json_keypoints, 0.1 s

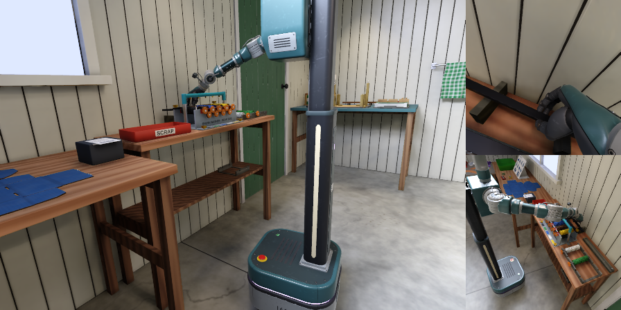R 726 -216 916, 9 31 -95, 98 -19 3, 12, tips 14 32 124, 23 60 125, 6 60 125, -10 43 56, -22 42 51. Base. Camera -282 1073 1015, 47 -85 -25, -88 -48 -4
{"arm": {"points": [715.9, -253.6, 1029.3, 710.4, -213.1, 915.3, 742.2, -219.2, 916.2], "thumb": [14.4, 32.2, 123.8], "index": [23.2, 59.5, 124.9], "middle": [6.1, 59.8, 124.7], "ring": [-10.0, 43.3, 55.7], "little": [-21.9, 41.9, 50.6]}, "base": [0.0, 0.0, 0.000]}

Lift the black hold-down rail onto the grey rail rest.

{"arm": {"points": [715.9, -250.3, 1020.0, 716.5, -213.6, 905.4, 736.2, -217.1, 906.1], "thumb": [18.1, 57.3, 113.8], "index": [21.2, 46.2, 119.8], "middle": [5.5, 48.7, 119.7], "ring": [-10.1, 43.6, 55.6], "little": [-21.4, 41.5, 51.2]}, "base": [0.0, 0.1, 0.000]}
